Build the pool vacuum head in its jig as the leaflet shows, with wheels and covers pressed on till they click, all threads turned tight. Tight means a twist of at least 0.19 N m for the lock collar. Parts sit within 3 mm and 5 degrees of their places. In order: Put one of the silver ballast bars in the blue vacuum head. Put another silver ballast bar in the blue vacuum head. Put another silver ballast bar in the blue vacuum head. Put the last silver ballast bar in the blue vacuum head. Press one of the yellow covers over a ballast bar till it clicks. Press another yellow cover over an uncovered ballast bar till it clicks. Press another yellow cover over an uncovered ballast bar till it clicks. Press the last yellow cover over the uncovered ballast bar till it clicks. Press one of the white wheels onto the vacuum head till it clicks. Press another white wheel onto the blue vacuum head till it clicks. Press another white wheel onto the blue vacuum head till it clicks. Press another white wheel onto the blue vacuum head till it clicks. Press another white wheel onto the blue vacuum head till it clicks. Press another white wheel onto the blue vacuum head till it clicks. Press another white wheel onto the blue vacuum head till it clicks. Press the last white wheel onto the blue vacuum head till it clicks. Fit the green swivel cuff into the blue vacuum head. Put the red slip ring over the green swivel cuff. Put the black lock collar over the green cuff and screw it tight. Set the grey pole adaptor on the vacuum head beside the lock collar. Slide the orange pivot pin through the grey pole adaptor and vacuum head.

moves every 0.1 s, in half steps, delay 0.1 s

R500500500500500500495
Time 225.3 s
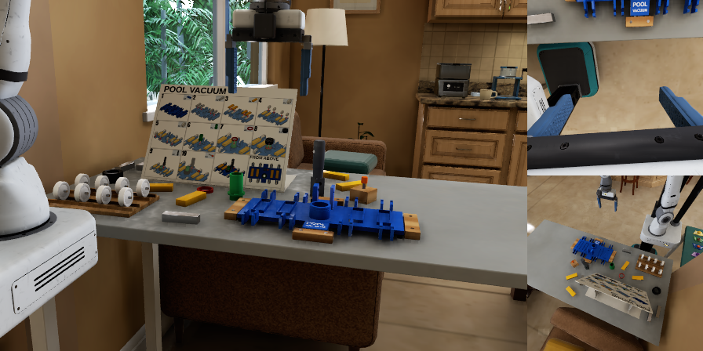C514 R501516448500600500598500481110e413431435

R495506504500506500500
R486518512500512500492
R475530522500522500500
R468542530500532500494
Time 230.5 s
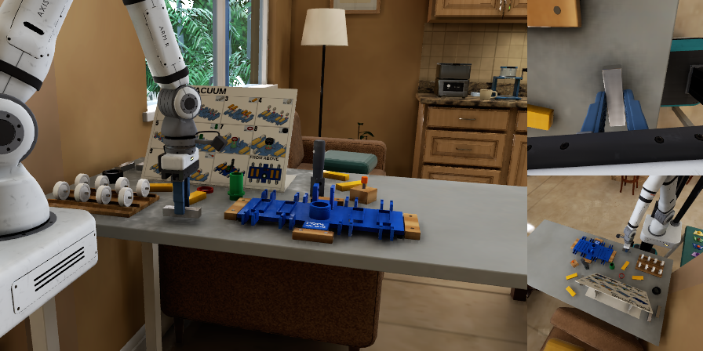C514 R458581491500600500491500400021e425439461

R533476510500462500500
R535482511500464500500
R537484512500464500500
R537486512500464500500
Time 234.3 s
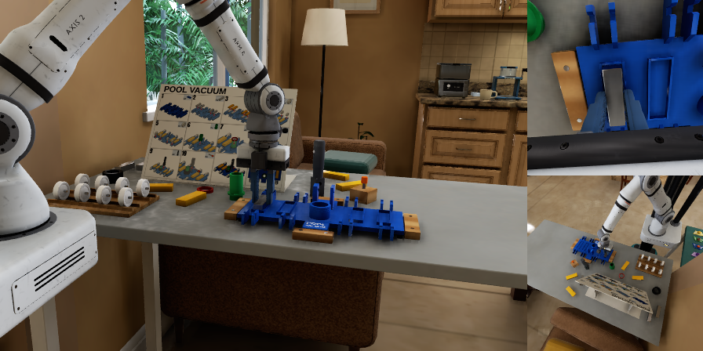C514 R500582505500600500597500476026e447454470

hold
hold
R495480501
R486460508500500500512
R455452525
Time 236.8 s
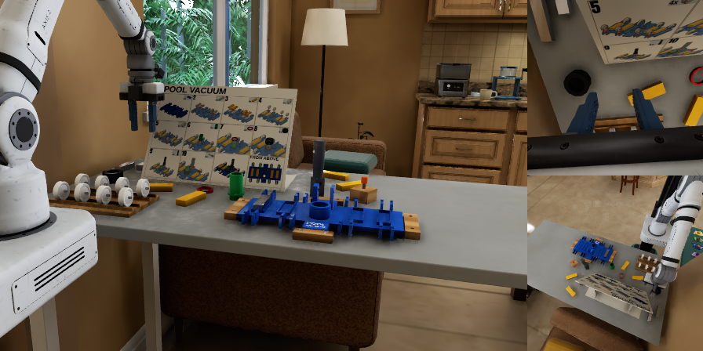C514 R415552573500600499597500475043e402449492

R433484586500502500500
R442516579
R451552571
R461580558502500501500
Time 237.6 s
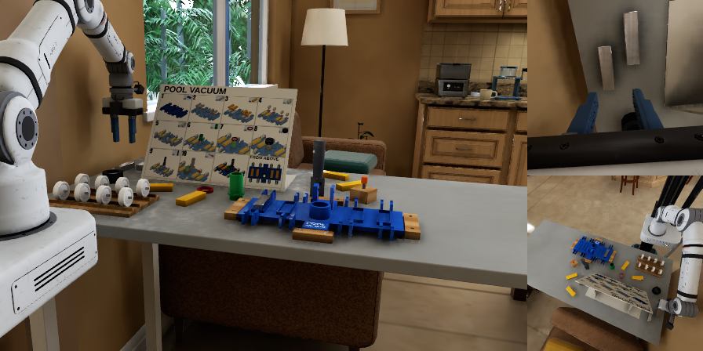C514 R393571603500600499597500474043e392478519

R494544510
R499518502
R500506500
hold
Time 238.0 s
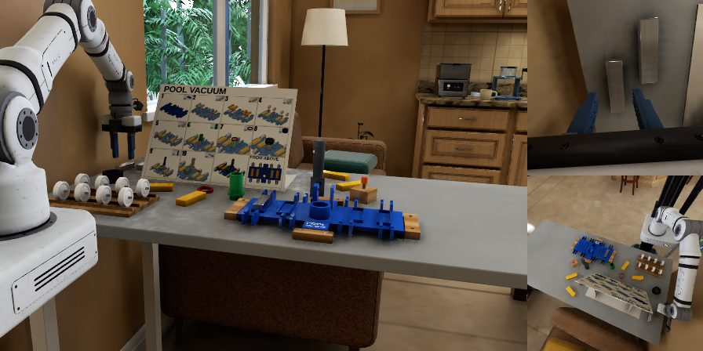C514 R391580605500600500597500474043e392482521

hold
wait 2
R502508501
R503518502500500500489
R503526502
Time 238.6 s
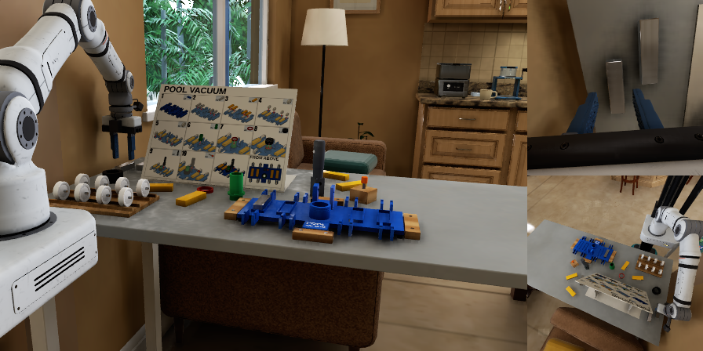C514 R392581606500600500597500474043e392483521

R502526501
R500520500
R500512500
R500506500
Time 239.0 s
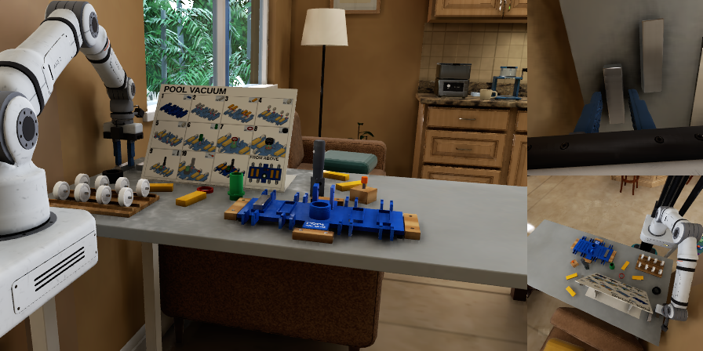C514 R392586606500600500597500474032e392485522

hold
R500500500500500500477
hold
hold
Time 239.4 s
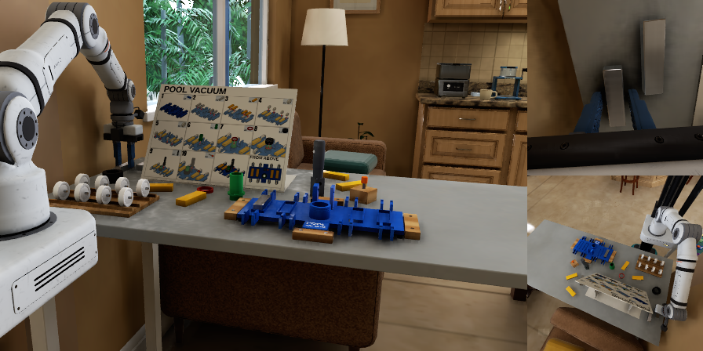C514 R392586606500600500597500474030e392486523

hold
hold
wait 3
R501486498
R500468496
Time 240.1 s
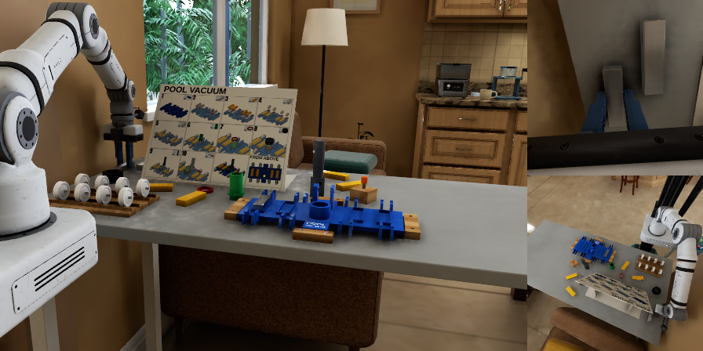C514 R392586606500600500597500474021e392486523

R505434487
R509406477
R515394467
R518398457
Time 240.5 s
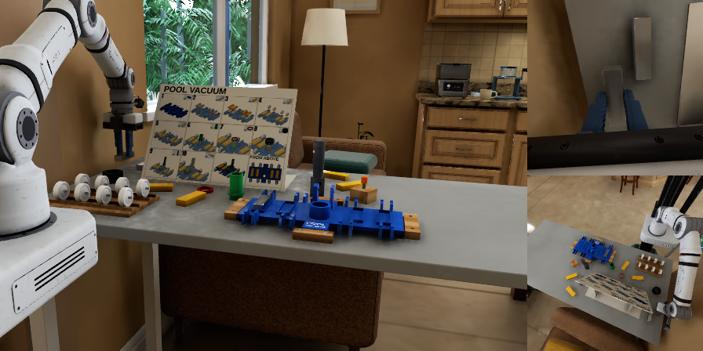C514 R393571603500600500596500474021e393473516

R527412442
R536426426
R545448415
R549466408
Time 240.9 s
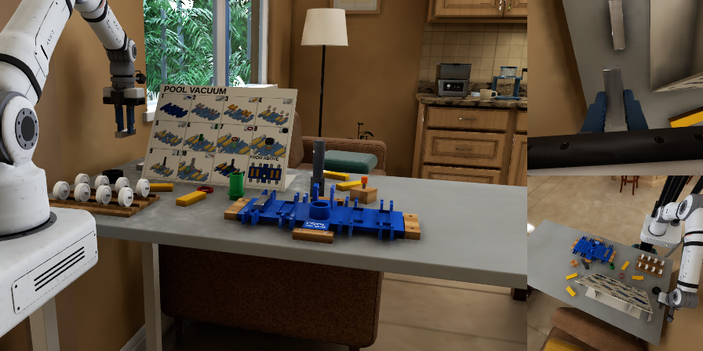C514 R400554590500600500596500474021e396457502

R555488407
R559504407
R564514408
R564514410
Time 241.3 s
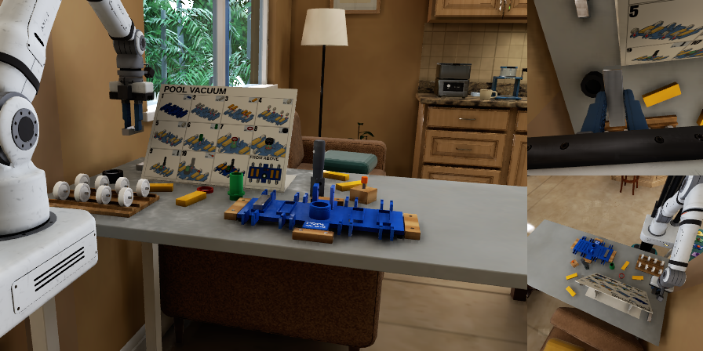C514 R412553570500600500597500474021e401447488

R568514412500498500500
R571514414
R574514418
R574512421
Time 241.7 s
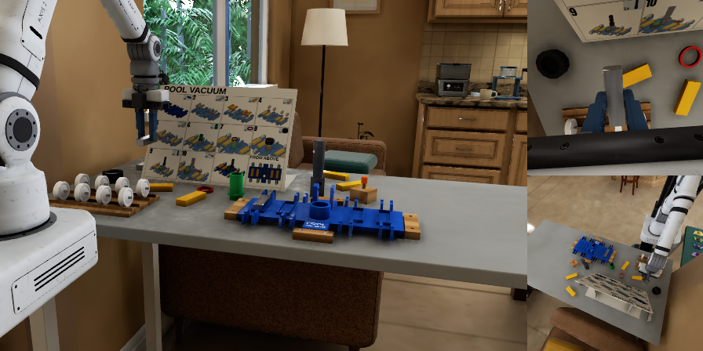C514 R427556552499600501597501475021e407442478

R578514423
R583514426
R586514430
R588514433
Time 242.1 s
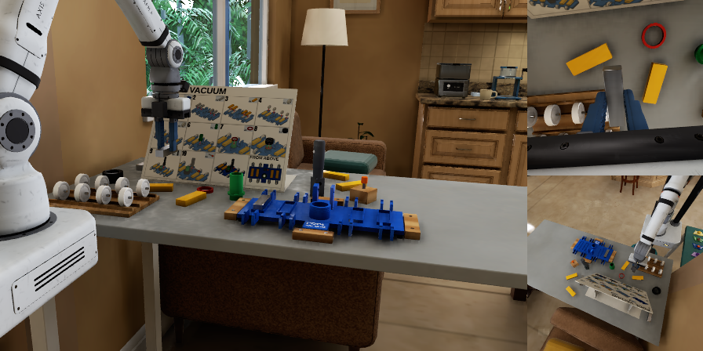C514 R444560536499600501597501475021e414440472

R589514436
R591514440
R594514444498498499500
R597514446
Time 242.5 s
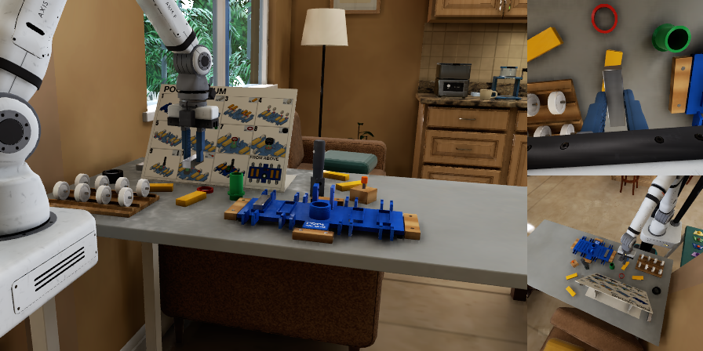C514 R463563522499600500597501475021e422441468

R599514449
R602514453
R602514458
R604514461
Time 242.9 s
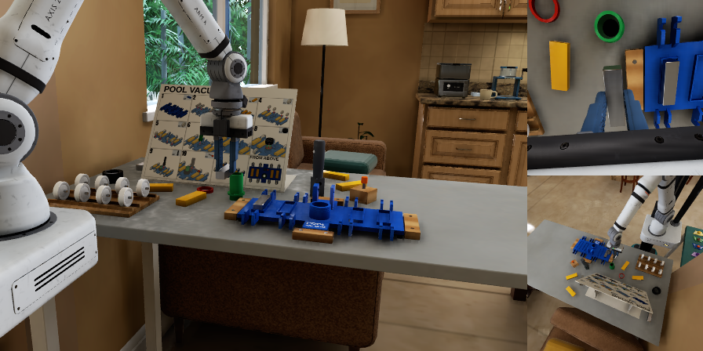C514 R481566513499600500597501476021e431444467

R606518462
R602522465
R593532471
R578540478499498497500
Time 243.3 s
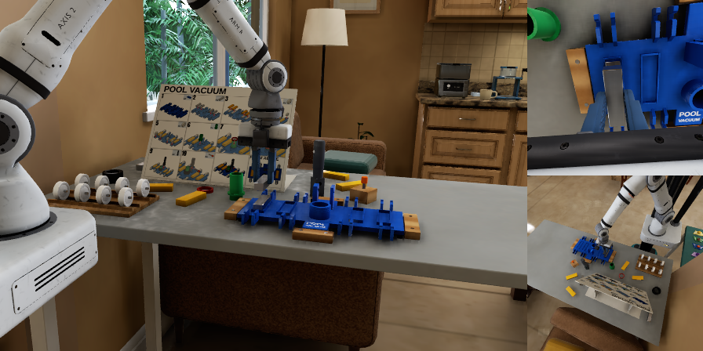C514 R505571504499600500597501476021e448453466

R548538489
R520526498
R502512501
hold
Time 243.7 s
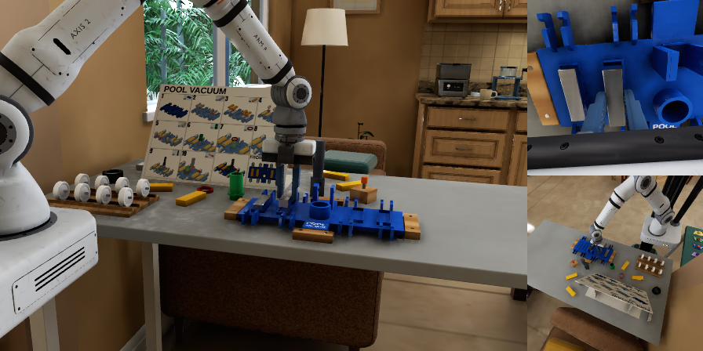C514 R514578501500600500597500476021e453457467

R500500500
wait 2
R500500500
R500504500
R500508500
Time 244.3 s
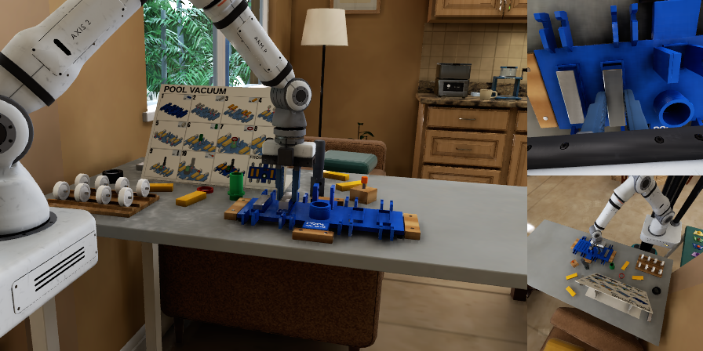C514 R514579501500600500597500476021e454458467

R500510500
R500508500
R500508500
hold
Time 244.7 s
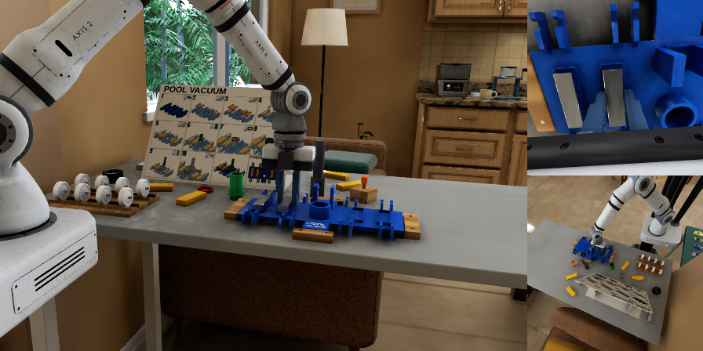C514 R514581502500600500597500476021e455459468

hold
R500498500
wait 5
R500500500500500500510
hold
hold
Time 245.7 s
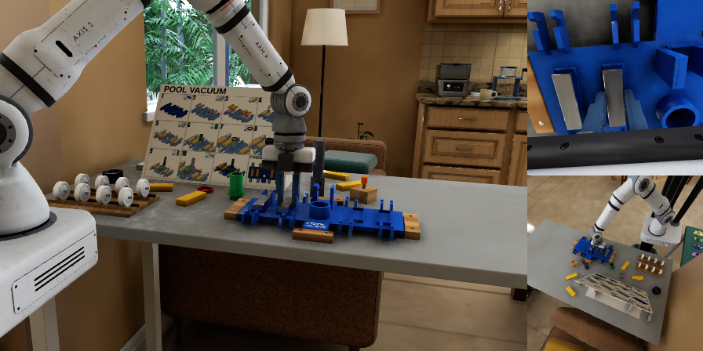C514 R514582502500600500597500476026e455459468

hold
hold
hold
R498480499
R493460500500502500512
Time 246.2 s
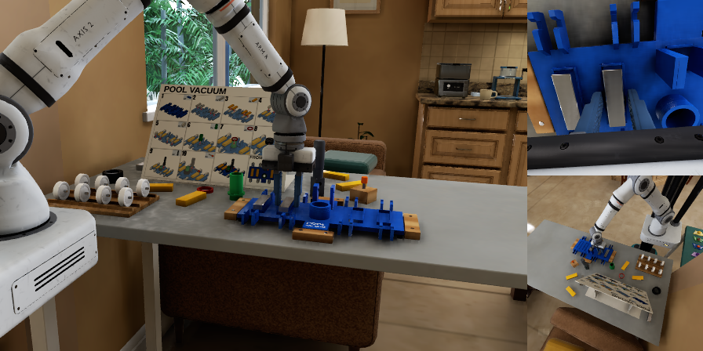C514 R514582502500600500597500476031e455459468

R468450511498506499500
R440454523495508497500
R420464534495508497500
R409476539496506500500
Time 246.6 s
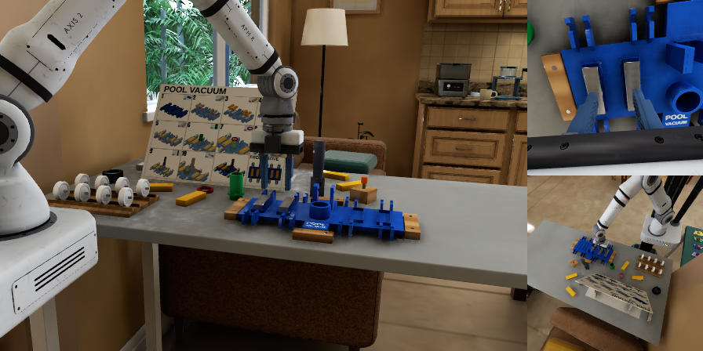C514 R503571506502600497596498472043e444451468

R407484543
R408488546497502501500
R409490548498502503500
R408492550
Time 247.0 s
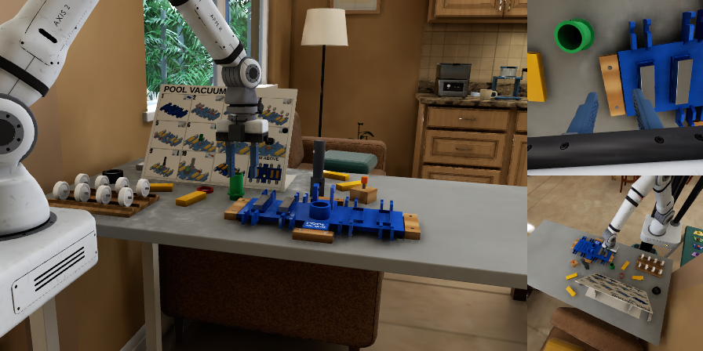C514 R483568515501600495595497470043e433446471

R410492551
R410494551501500503500
R410496554
R412496555501500505500
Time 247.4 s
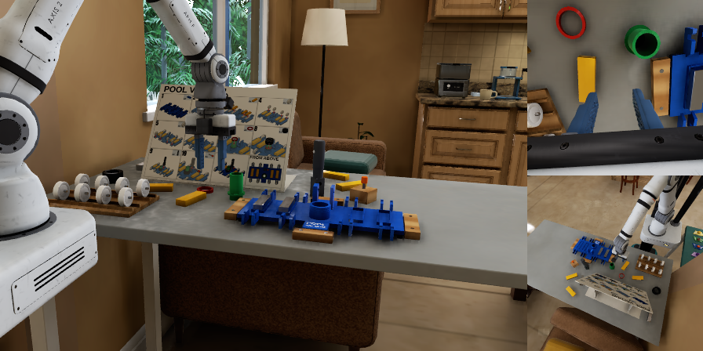C514 R464567526500600495595499470043e424444475

R412496555
R414496556502498504500
R414498559
R415500561502498504500
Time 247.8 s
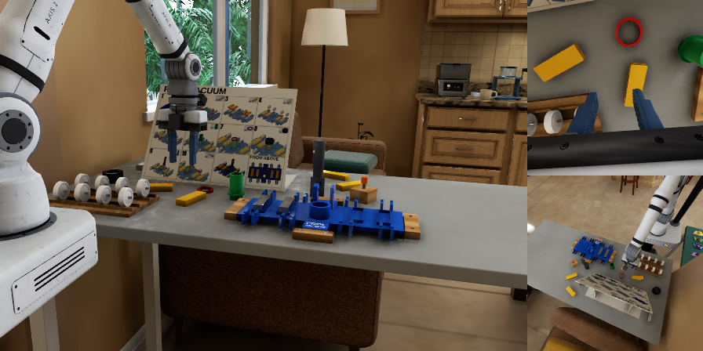C514 R445566538498600496596501471043e416444480

R415500561501498505500
R417500562
R418500565501498503500
R421502567502498504500
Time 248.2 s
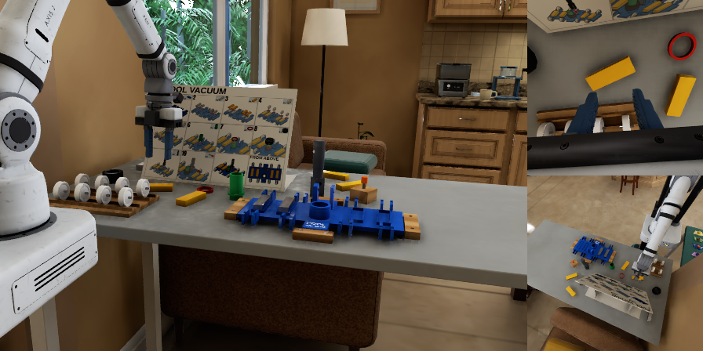C514 R427566552496600496596503472043e409447487

R423502568502496504500
R423502571
R426502575503498502500
R430504575503498502500
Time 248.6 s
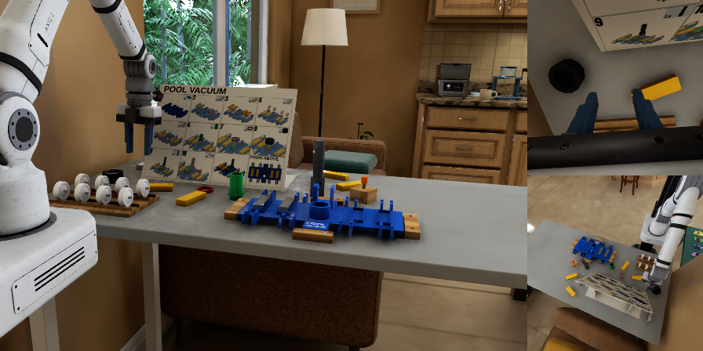C514 R411567567495600497596504474043e402452495

R438506573503496499500
R447506571
R456506567503498499500
R465504559
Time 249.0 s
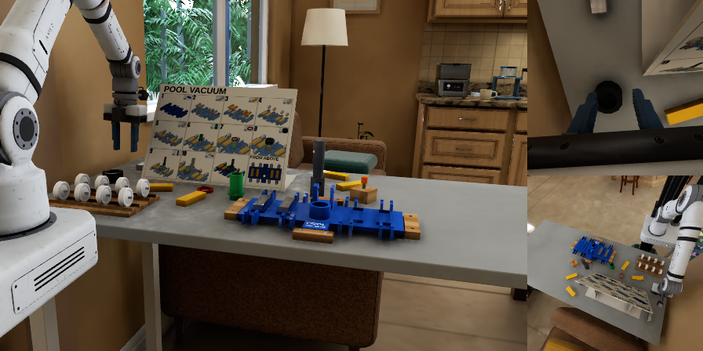C514 R399568582495600498597504476043e397460504

R474506556501498498500
R479506560502498497500
R484508563
R491508562502500497500
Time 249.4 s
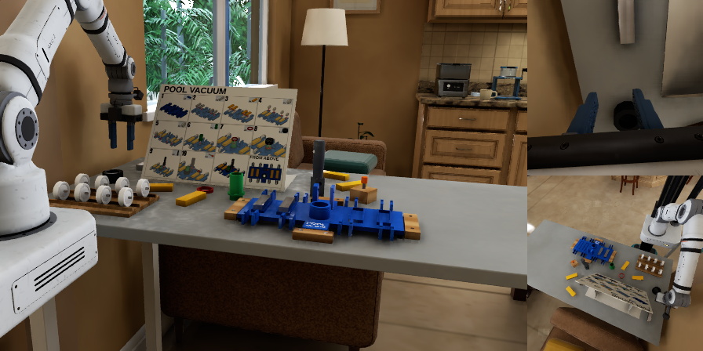C514 R394569593497600499597503477043e394466510

R505512559501500494500
R517512559500500493500
R526514555500500493500
R533516550501500491500
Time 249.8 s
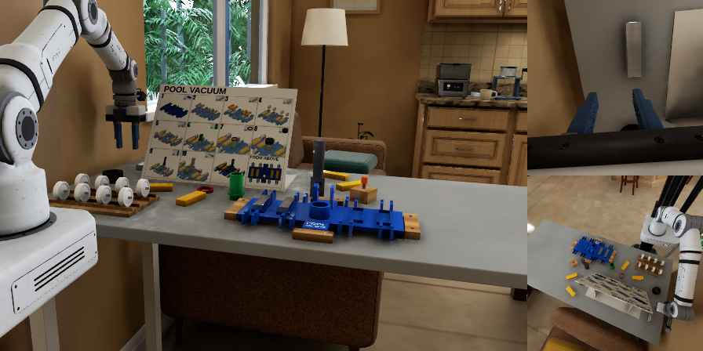C514 R397572607502600498597498477043e394482521

R541516540501502491500
R543518533500502493500
R537520524500502493500
R521520515
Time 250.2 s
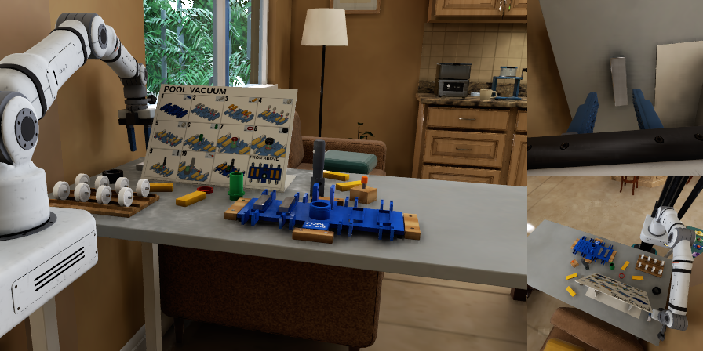C514 R404576614507600498597493476043e396491525

R510516506
R503516502
R500510500
hold
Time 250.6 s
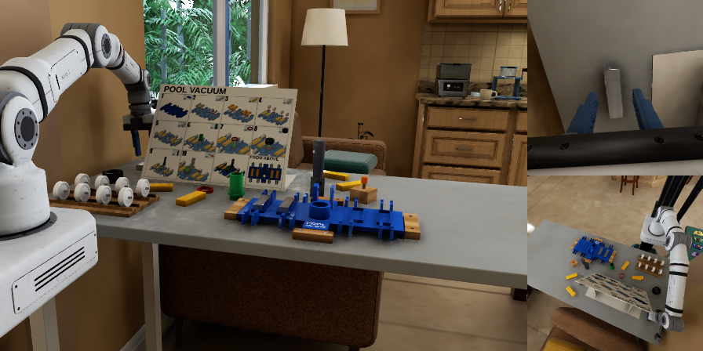C514 R406580616508600498597492475043e397496527

hold
hold
R500508500
R500518500500498500489
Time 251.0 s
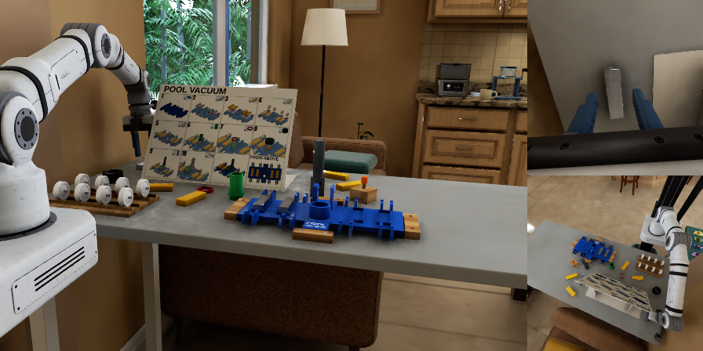C514 R406580615508600498597491475043e397496527

R502526501
R502528501
R501522498
R501512498
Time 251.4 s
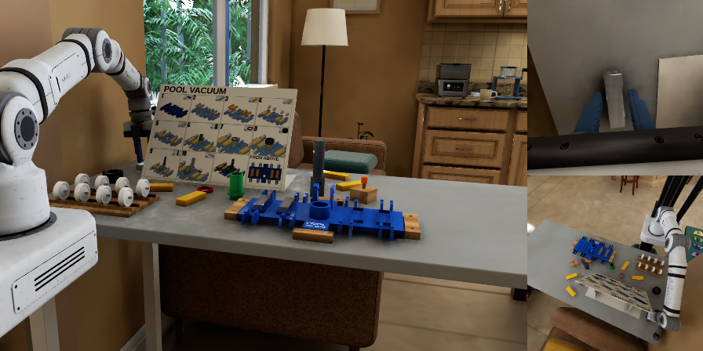C514 R407585616508600498597491476032e397499528

R500504500
hold
hold
R498498499500500500477
hold
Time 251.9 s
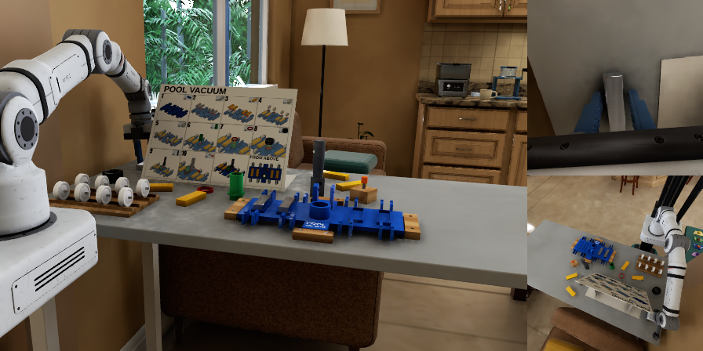C514 R407586616508600498597491476032e397499528

hold
hold
hold
hold
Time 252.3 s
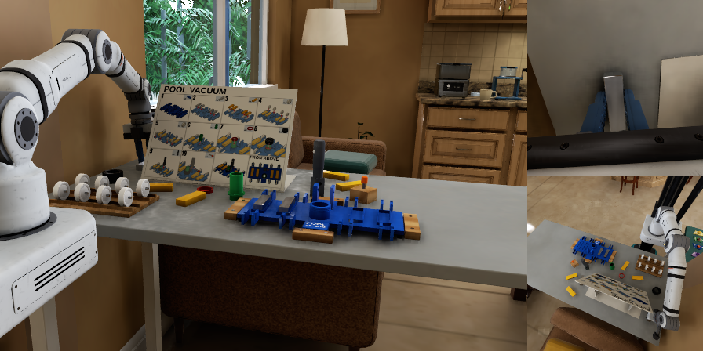C514 R406586616508600498597491476022e397499528

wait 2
R501492498
R501482498
R493472496
R483468493
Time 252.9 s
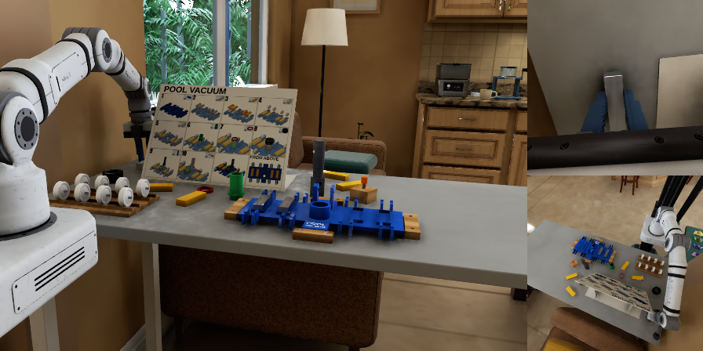C514 R406583615508600498597492476022e397497527

R471462485501502503500
R465456481500504507500
R464452470500506507500
R467456462500506507500
